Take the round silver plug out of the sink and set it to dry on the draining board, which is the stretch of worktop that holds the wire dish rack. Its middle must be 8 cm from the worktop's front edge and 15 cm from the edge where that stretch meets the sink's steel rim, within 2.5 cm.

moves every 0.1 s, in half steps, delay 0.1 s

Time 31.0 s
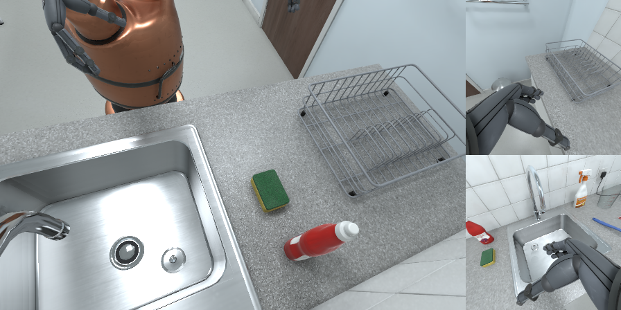C561 R455570338578562493463536414081t513490603i518589604m503590605r489590602e392501424 L544578407498566424413462469081t513510603i518411604m503411605r489410602e475502483

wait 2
Ri501500500r500491501
Rm501500500r500464495
Ri502500500m502500500r502446473
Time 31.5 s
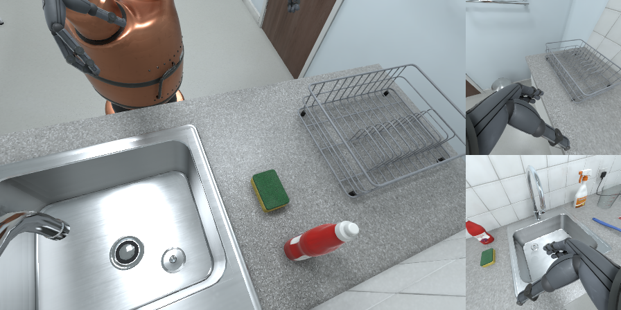C561 R455570338578562493463536414081t513490603i518589604m503590605r489585603e392501424 L544578407498566424413462469081t513510603i518411604m503411605r489410602e475502483

Rr502455456
Rr502478459
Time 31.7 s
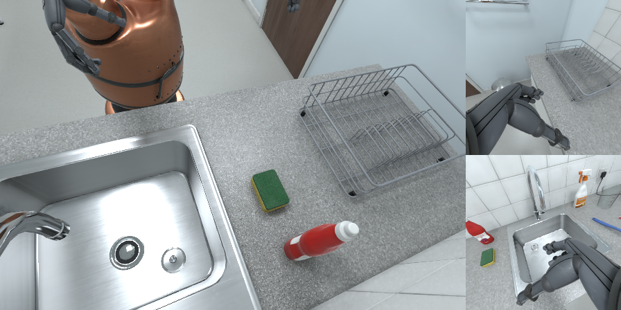C561 R455570338578562493463536414081t513490603i519589604m505590605r490545590e392501424 L544578407498566424413462469081t513510603i518411604m503411605r489410602e475502483

Rr501496477
hold
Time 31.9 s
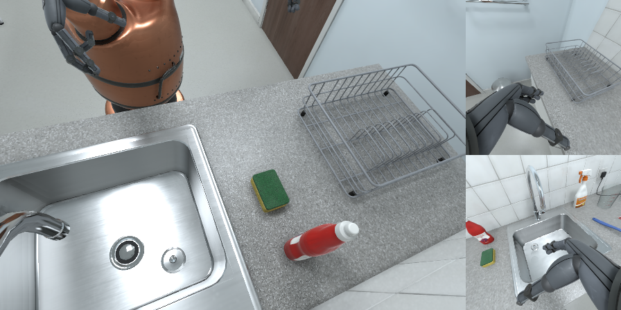C561 R455570338578562493463536414081t513490603i520589604m505590605r491534560e392501424 L544578407498566424413462469081t513510603i518411604m503411605r489410602e475502483

Rt500501500i500499500m500499500r500500497
R507512489t500512501i500485501m500488500
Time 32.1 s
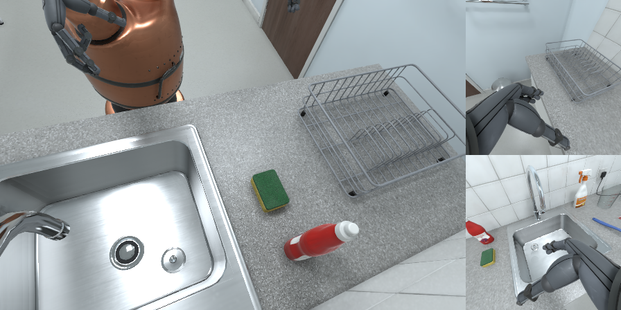C561 R455570338578562493463536414081t513489603i520589604m505590605r492534557e392501424 L544578407498566424413462469081t513510603i518411604m503411605r489410602e475502483

R515532475
R524552457500500502500t500515501i500487500m500488500
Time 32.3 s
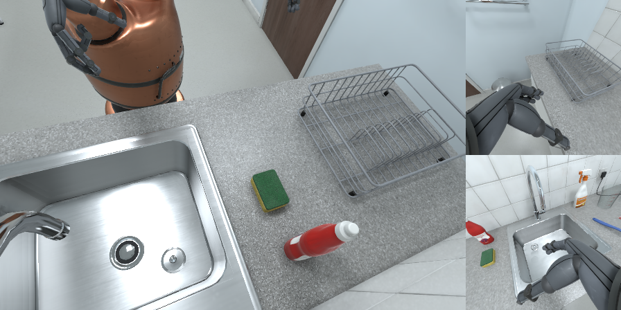C561 R456572336578562493463536414074t513495604i520581606m505584605r491534556e394500418 L544578408498565424413462469081t513510603i518411604m503411605r489410602e475502483

R527568445499502504500t500512500i500489500m500488500
R523572442499502504500t500513500i500488500m500488500
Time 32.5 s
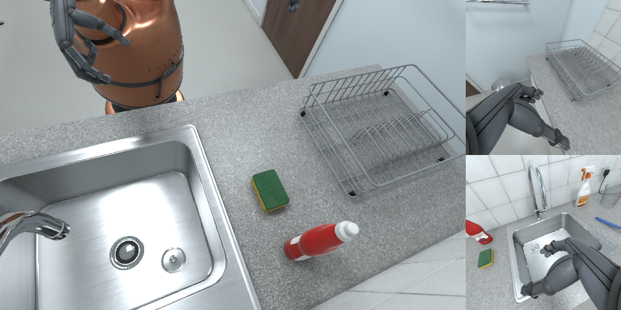C561 R459578331577563493463536414060t513503605i520573605m505577605r491534556e400498407 L544578407498566424413462469081t513510603i518411604m503411605r489410602e475502483

R521572443499502506500t500511500i500495500m500488500
R518566447496502507500t500505500i500495500m500495500
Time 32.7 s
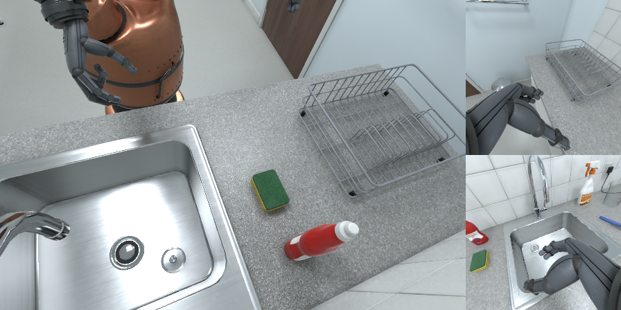C561 R462589323576565492462534414042t513512605i520565605m505567605r491534556e407498396 L544578407498566424413462469081t513510603i518411604m503411605r489410602e475502483

R514560452496504507500t500503500i500497500m500495500e523520403
R513552456497504505500i500498500m500499500e483530397
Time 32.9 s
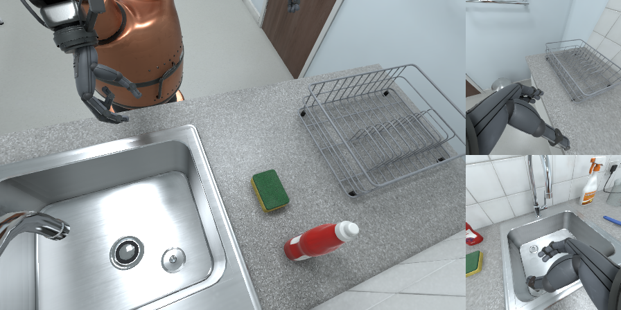C561 R464594319574566491460533414038t513514605i520565605m505565605r491534556e410500385 L545578407498566424413462469081t513510603i518411604m503411605r489410602e475502483

R511552455497502505500t501510498i500495499m500494498r500500499e444550380
R511560449498502508500t500503500i500498500m500498500r501500500e429574366
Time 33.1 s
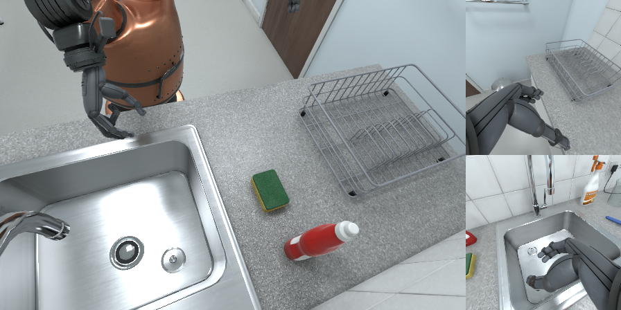C561 R465599314573567489458531415036t513515605i520563605m505564605r491534556e404505372 L545578407498566424413462469081t513510603i518411604m503411605r489410602e475502483

R514570446498504510500t499500500i500499500m500499500r501500500
R517578442497504512500t499497501r500500501
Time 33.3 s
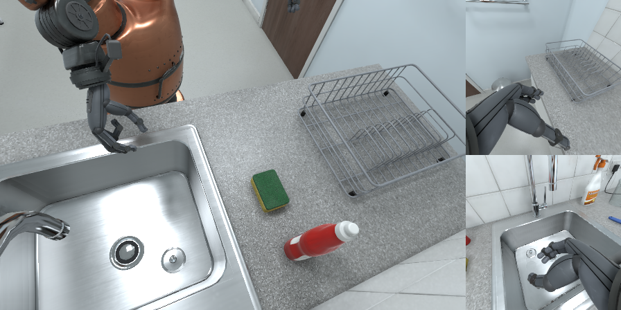C561 R466606308571569488457530415029t513519604i520561605m505561605r492534555e398514358 L544578407498565424413462469081t513510603i518411604m503411605r489410602e475502483

R517580440497504512500i500501500
R515580440497504512500t500499500
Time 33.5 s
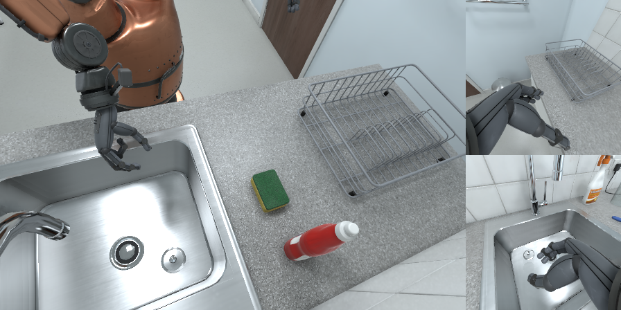C561 R468617300567573485453526415032t512517605i520561605m505562605r492534556e398525347 L544578407498566424413462469081t513510603i518411604m503411605r489410602e475502483

R515580440496504509500
R515580440496504509500
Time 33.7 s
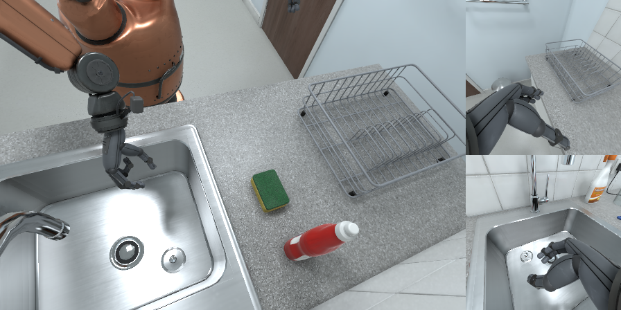C561 R469624295564575484452524416033t512517605i520562605m505562605r492534556e399534339 L544578407498566424413462469081t513510603i518411604m503411605r489410602e475502483

R515578442496504509500e524588448
R515578442496504509500e526588455
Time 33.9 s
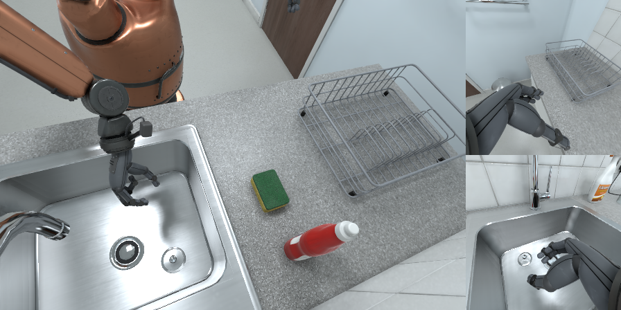C561 R472635287561577482449520416033t512516604i520562605m505562605r492534556e402544333 L544578407498566424413462469081t513510603i518411604m503411605r489410602e475502483

R514580444498504510500e532586463
R515578448498504508500
